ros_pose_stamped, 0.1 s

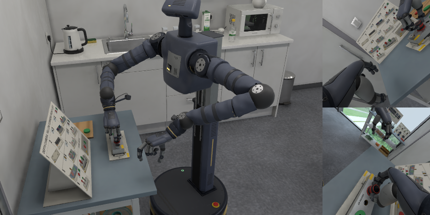R 479 39 78, 0 0 -100, 24 97 0, 21, tips 15 27 124, 24 63 125, 6 64 125, -10 42 56, -22 42 51. L 439 329 122, 34 10 -94, -89 36 -29, 66, tips 15 -6 125, 24 -87 125, 7 -87 125, -10 -40 66, -21 -39 59. Base. Camera 873 1213 897, -43 -77 -48, -87 50 -2
right_pose: {position: {x: 0.4792, y: 0.0389, z: 0.0776}, orientation: {x: 0.119, y: 0.993, z: 0.000, w: 0.001}}
right_gripper: {position: 0.0211}
right_thumb: {thumb_x: 0.0147, thumb_y: 0.0273, thumb_z: 0.1243}
right_index: {index_x: 0.0243, index_y: 0.0628, index_z: 0.1253}
right_middle: {middle_x: 0.0060, middle_y: 0.0639, middle_z: 0.1249}
right_ring: {ring_x: -0.0104, ring_y: 0.0421, ring_z: 0.0562}
right_little: {little_x: -0.0220, little_y: 0.0420, little_z: 0.0508}
left_pose: {position: {x: 0.4389, y: 0.3288, z: 0.1219}, orientation: {x: -0.564, y: 0.806, z: -0.059, w: 0.169}}
left_gripper: {position: 0.0657}
left_thumb: {thumb_x: 0.0153, thumb_y: -0.0061, thumb_z: 0.1245}
left_index: {index_x: 0.0241, index_y: -0.0868, index_z: 0.1254}
left_middle: {middle_x: 0.0069, middle_y: -0.0868, middle_z: 0.1254}
left_ring: {ring_x: -0.0098, ring_y: -0.0401, ring_z: 0.0656}
left_little: {little_x: -0.0212, little_y: -0.0387, little_z: 0.0594}
base: {forward: 0.0000, left: 0.0000, turn_left: 0.000}

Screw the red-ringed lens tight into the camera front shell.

right_pose: {position: {x: 0.4794, y: 0.0404, z: 0.0785}, orientation: {x: 0.167, y: 0.986, z: 0.000, w: 0.001}}
right_gripper: {position: 0.0061}
right_thumb: {thumb_x: 0.0174, thumb_y: 0.0484, thumb_z: 0.1178}
right_index: {index_x: 0.0222, index_y: 0.0521, index_z: 0.1218}
right_middle: {middle_x: 0.0054, middle_y: 0.0560, middle_z: 0.1213}
right_ring: {ring_x: -0.0106, ring_y: 0.0423, ring_z: 0.0561}
right_little: {little_x: -0.0216, little_y: 0.0420, little_z: 0.0506}
left_pose: {position: {x: 0.4391, y: 0.3293, z: 0.1217}, orientation: {x: -0.564, y: 0.806, z: -0.059, w: 0.169}}
left_gripper: {position: 0.0658}
left_thumb: {thumb_x: 0.0154, thumb_y: -0.0064, thumb_z: 0.1245}
left_index: {index_x: 0.0240, index_y: -0.0862, index_z: 0.1253}
left_middle: {middle_x: 0.0068, middle_y: -0.0870, middle_z: 0.1254}
left_ring: {ring_x: -0.0098, ring_y: -0.0402, ring_z: 0.0658}
left_little: {little_x: -0.0209, little_y: -0.0387, little_z: 0.0595}
